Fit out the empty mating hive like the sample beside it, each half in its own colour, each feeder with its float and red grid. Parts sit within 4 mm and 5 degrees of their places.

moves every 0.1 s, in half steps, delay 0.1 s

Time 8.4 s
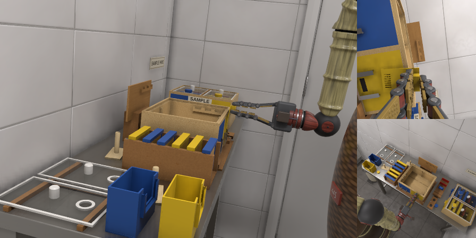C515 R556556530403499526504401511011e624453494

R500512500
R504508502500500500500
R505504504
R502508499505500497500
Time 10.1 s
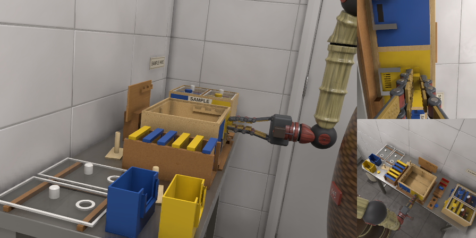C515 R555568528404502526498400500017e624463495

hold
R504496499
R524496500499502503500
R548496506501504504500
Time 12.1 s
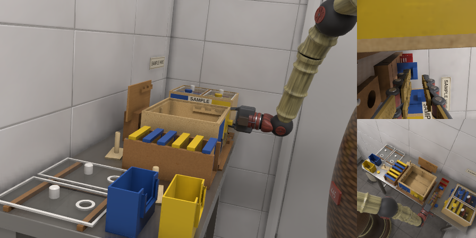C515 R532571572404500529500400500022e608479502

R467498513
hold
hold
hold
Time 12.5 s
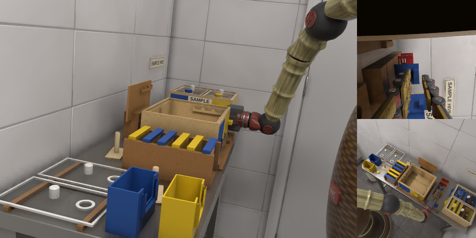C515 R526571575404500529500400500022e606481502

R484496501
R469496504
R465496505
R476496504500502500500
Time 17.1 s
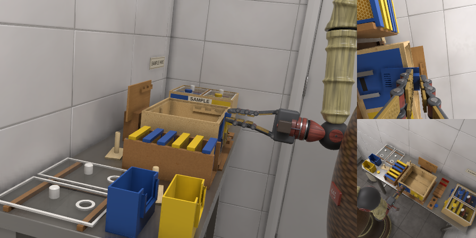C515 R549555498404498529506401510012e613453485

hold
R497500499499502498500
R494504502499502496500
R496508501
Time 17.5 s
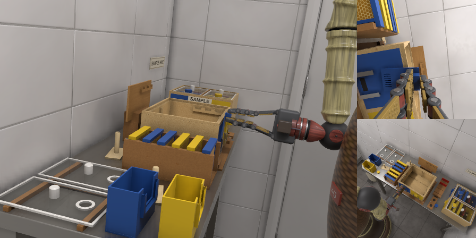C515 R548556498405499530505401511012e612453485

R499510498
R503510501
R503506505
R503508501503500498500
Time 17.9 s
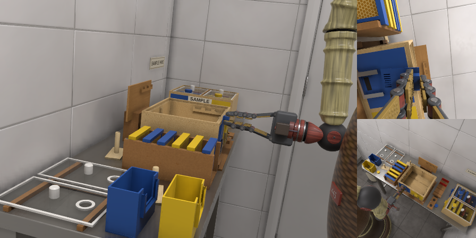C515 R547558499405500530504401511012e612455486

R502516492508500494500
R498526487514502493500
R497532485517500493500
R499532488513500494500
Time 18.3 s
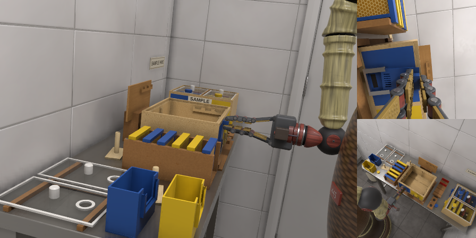C515 R547563498405501530500400504012e611460486

R503526493
hold
R503502498
hold
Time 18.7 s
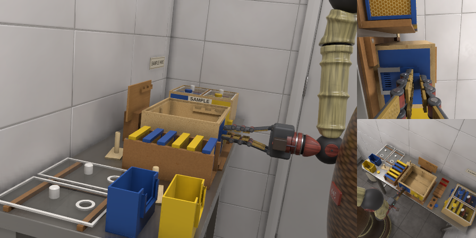C515 R547568497405501530498400500012e611463486

hold
R502498496500500500510
R502498496500500500508
hold
hold
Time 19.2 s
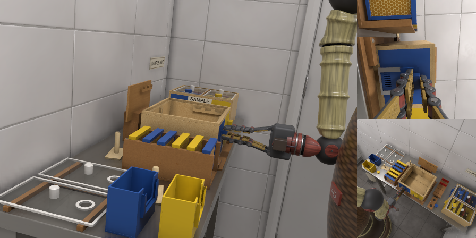C515 R547568497405501530498400500013e611464486

R502496499
hold
Re494498512
Re492500520
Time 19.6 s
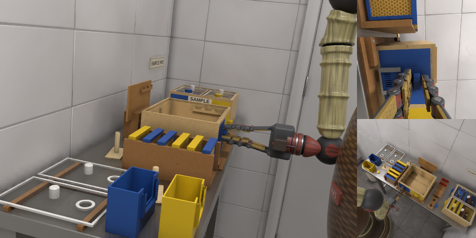C515 R547568497405502530498400500020e611463486

Re489502527
R503496498
R520486491497500499500
R539476478493502497500
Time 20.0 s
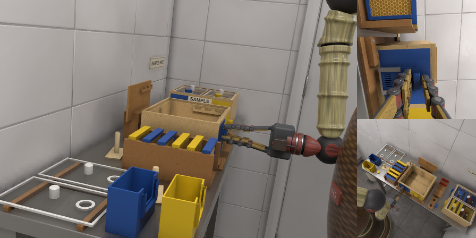C515 R547568497405502530498400500020e612463489

R533464467484506494500
R512460460472510490500
R488468455462514487500
R478480450457516486500
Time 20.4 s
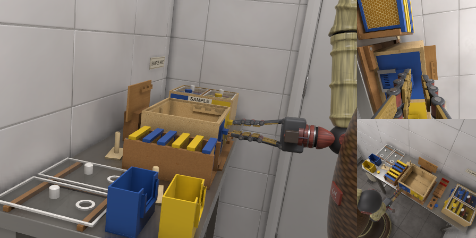C515 R553562491406510534494401512020e614453486

R478490447452522487500
R483492451453526488500
R485494450456528489500
R483496451459530489500
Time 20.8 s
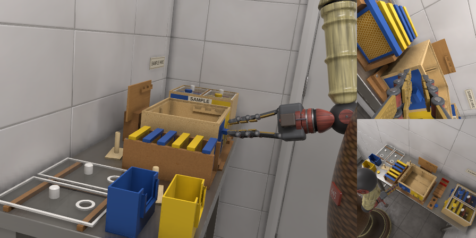C515 R548560481414531541489411545020e597438476

R481498448457532491500
R480498446457532491500
R479498441456528489500
R479496437454526490500
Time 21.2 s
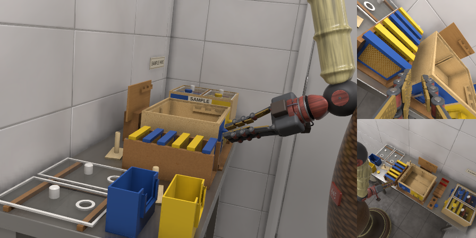C515 R543560469428553545498434575020e574420452

R474496430452522487500
R471498426451518485500
R468498418451514482500
R467498413451514478500
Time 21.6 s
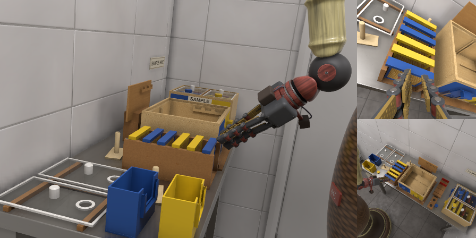C515 R538560456439571536506459591020e570408437

R463498407455514473500
R459496402458514471500
R459496397464514469500
R461496401470514467500
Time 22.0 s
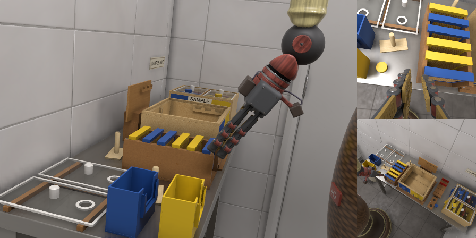C515 R529560434459590514514491599020e571393419

R468496418479510473500
R476496444488506482500
R483498458493504486500
R481496462494504487500
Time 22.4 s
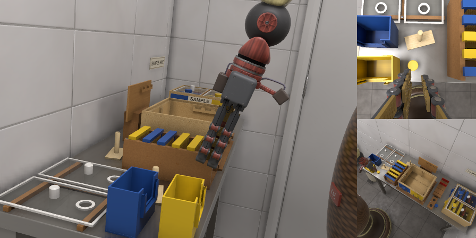C515 R523560418476597505521500598020e567392411

R482496459495502489500
R481492465495502493500
R486490476497500495500
R494494485499500496500
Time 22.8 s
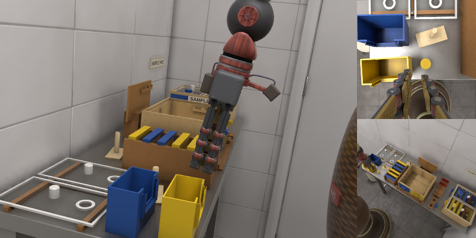C515 R519559411483599501523503597020e562391408

R499500488501500497500
R499500488502502496500
R495498486501502497500
R494496485501502497500
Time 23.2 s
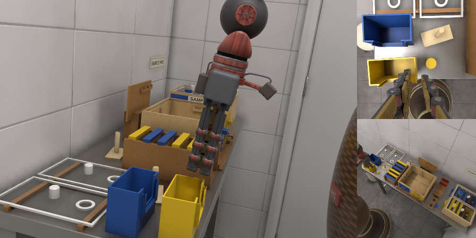C515 R519559408486599501523502597020e560391406

R497498485499502496500
R497496485499500496500
R497498485498500497500
R495498486498500497500
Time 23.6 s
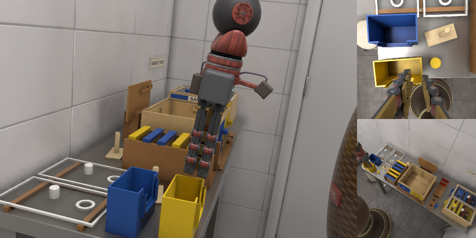C515 R517559404489599501524502597020e559392404

R495498486499502496500
R494496480499502496500
R482496449499500491500
R469498419499496488500
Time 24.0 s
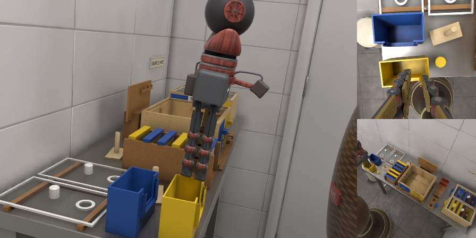C515 R516560400493600500525501597020e557393400

R466500414499494488500
R475502432500494493500
R488500465
R499496491
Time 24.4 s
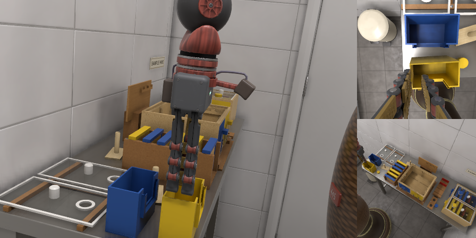C515 R509560384500600501521499598020e554397391

Re483504500
R503496505500500500500
R501498502
hold
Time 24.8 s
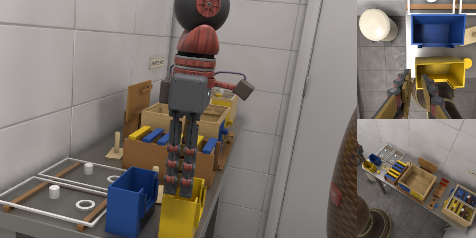C515 R509560384500600501521500598020e554396391

hold
hold
R503496505
R505498507
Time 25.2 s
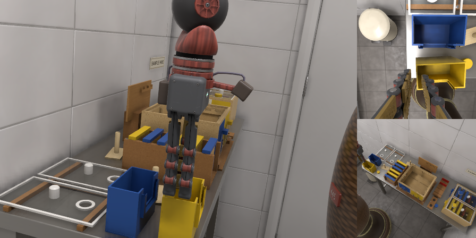C515 R509560383500600501521499598020e554397391

R505498507
hold
hold
R503498501
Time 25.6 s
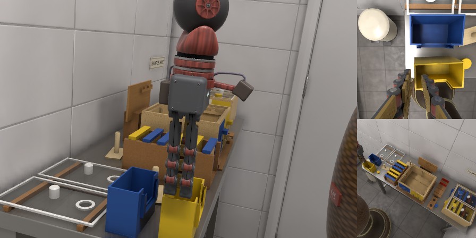C515 R509560384500600501521499598020e554397391

R502510499
R503522498498500501500
R502530499
R503528501
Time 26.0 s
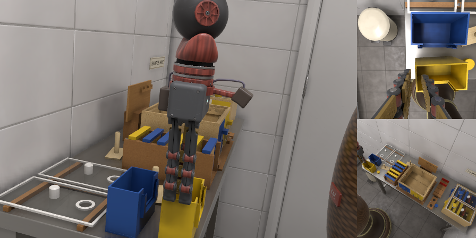C515 R509565384500600500521500598020e551400391

R503522501
R503516501
R502508503
R502500503
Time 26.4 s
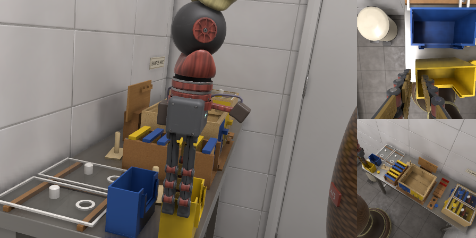C515 R509569383500600500521500598020e549402390

hold
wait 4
R500496500
hold
hold
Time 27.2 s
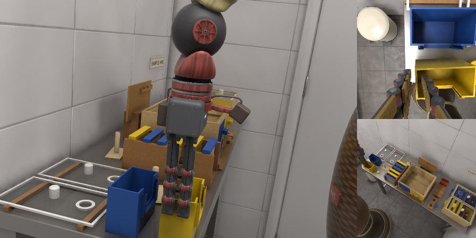C515 R509569383499600500521500598020e549403390

R504498502
hold
R504496502500500500480
hold
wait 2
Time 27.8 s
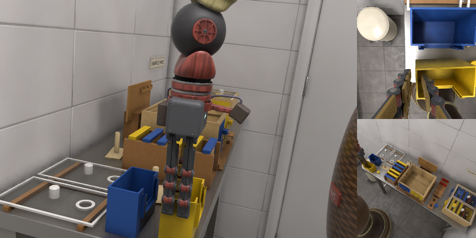C515 R509569383500600500521500598017e549403390

hold
hold
hold
hold
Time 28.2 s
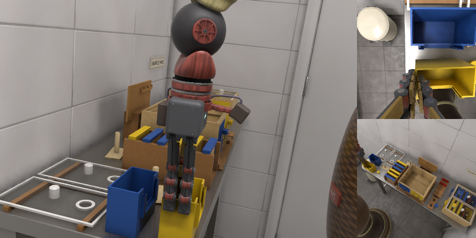C515 R509569383500600500521500598003e549403390

R501480502
R502450503
R502420513
R501400526
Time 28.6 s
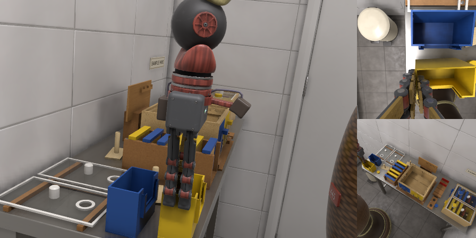C515 R509563384499600500521500598002e555396392

R500400546
R498410567
R496428585
R495442598501502497500
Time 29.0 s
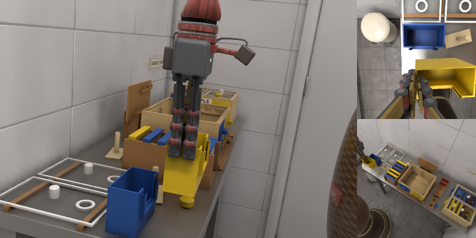C515 R509546392499600500521500598002e564387398

R495458605502502499500
R495470610
R497480612
R496484614502502499500
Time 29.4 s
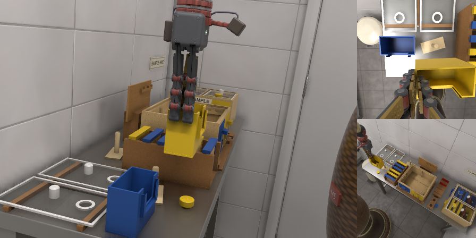C515 R507536416499600499522501598002e571383412

R494486615
R494488615
R496488614
R496488614
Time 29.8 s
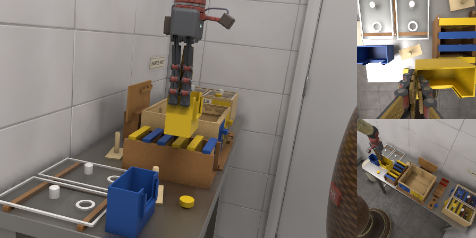C515 R506533439500600499523501597002e571384423

R496486614503502501500
R496488614
R496488614
R496488614
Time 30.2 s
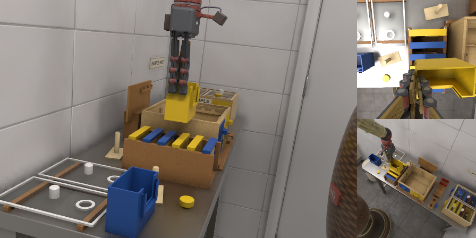C515 R505531463500600499524501597002e571387434

R495488613503502501500
R495488613
R495488610
R495486610
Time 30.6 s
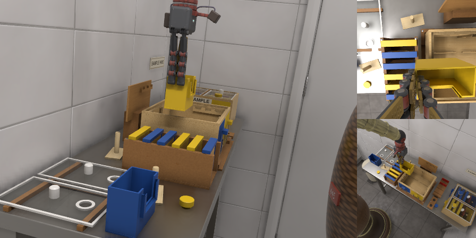C515 R503529487500600499525501597002e571392445

R495488610
R495490610502502499500
R497498609
R494504608
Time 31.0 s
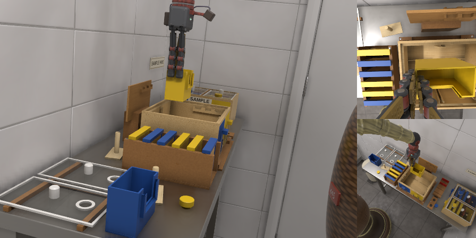C515 R502527511500600499525501597002e569400457

R496518593
R498530567
R500530536
R501512509502502503500
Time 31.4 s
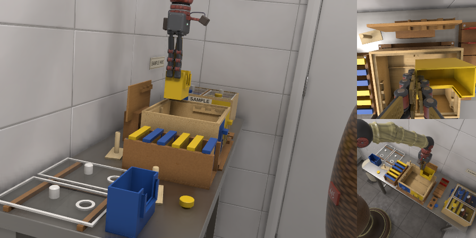C515 R501533529501600499525501597002e566410467

hold
R504494495
R503496498502500499500
hold
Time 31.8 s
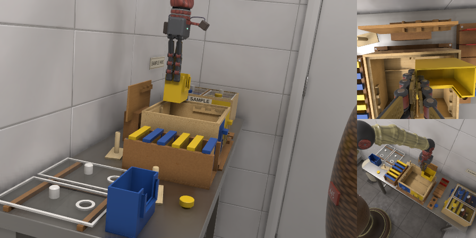C515 R502534529499600500526500597002e567409467

hold
R501510497
R502524496503498501500
R503536498
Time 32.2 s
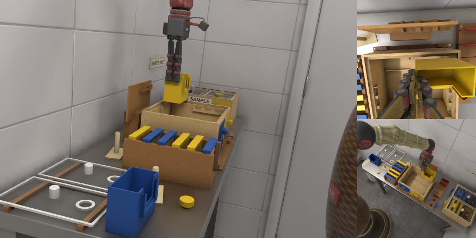C515 R501536530500600500526500597002e566411467

R501538502
R501556502
R499574498
R499584496
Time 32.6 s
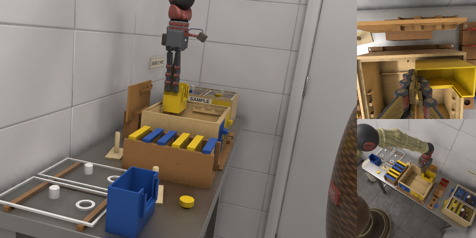C515 R501544530500600501525499597002e564415469

R501578497
R503562498
R507554495502502499500
R507556495
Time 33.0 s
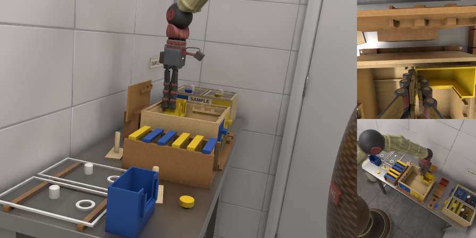C515 R500557530498600501525499597003e560424473

hold
R508556497
hold
R508554497
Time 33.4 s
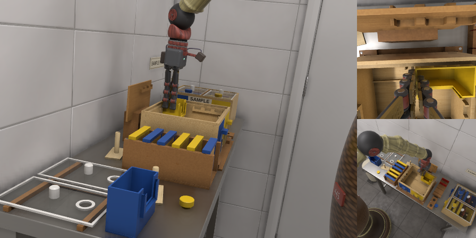C515 R501557530497600501525499597002e560424473

R506538498
R506520498
R506502498
R506484498
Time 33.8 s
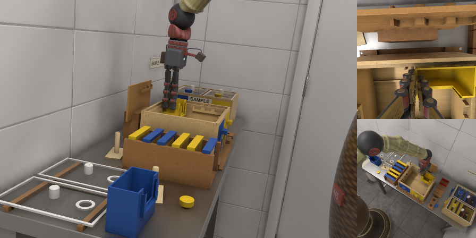C515 R501557530497600501526500597002e561423472

R506466498
R506448498
R507434495
R507434493
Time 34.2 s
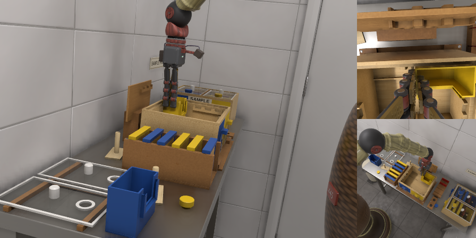C515 R500554531500600501526499597002e562420471

R505448494
R499454498
R497456499
R499454498
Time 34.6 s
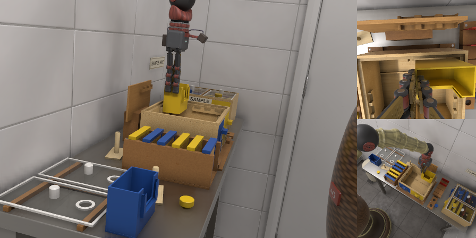C515 R501541530500600501526499597002e565413468

R503450498
R505450497
R503452498
R502458496
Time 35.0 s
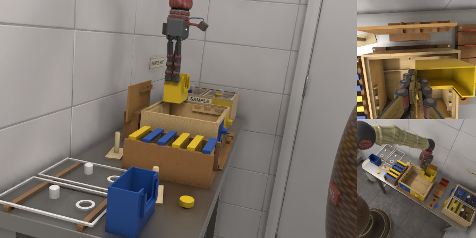C515 R501533530500600501526499597002e567409466

R501472497
hold
hold
R502496499
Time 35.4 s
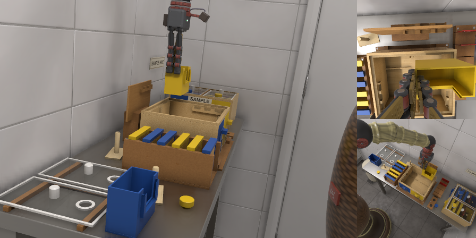C515 R501528530500600501526499597002e568407465

hold
hold
R504494495
R503494493
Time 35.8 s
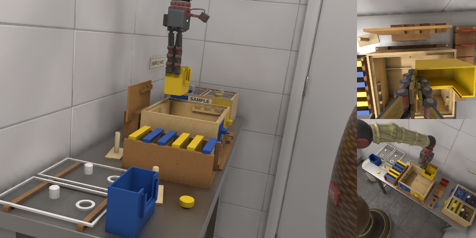C515 R501528530500600501526499597002e568407465

hold
hold
hold
R503510498501500502500
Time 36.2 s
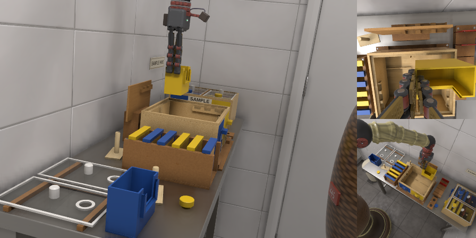C515 R501528530500600501526499597002e568407465

R502524496503500505500
R504528495
R502520496
R502510496
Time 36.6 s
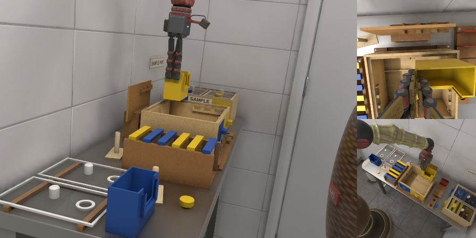C515 R501533530498600502526498597002e568408465

hold
hold
R503494498
R503498498
R502510499
